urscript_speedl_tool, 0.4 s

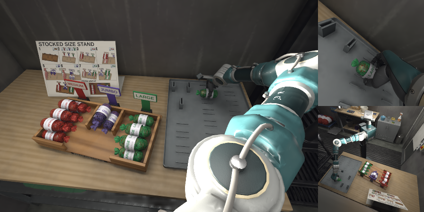R 277 610 651, 1 100 -1, 8 0 100, 33, tips 15 13 124, 15 77 125, 6 43 68, -9 40 61, -21 40 55. Base. Head -55 48. Camera 1472, 0 75 67, 100 0 0

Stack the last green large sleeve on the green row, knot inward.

speedl(in_tool([0.001, -0.007, -0.097, 0.00, 0.00, 0.00]), a=5)
rq_move(207)
set_thumb([0.000, 0.000, 0.000])
set_index([0.000, 0.000, 0.000])
set_middle([0.000, 0.000, -0.007])
set_ring([0.000, 0.002, -0.006])
set_little([-0.001, 0.003, -0.005])
set_base([0.000, 0.000, 0.000])
set_head([0.00, 0.00])
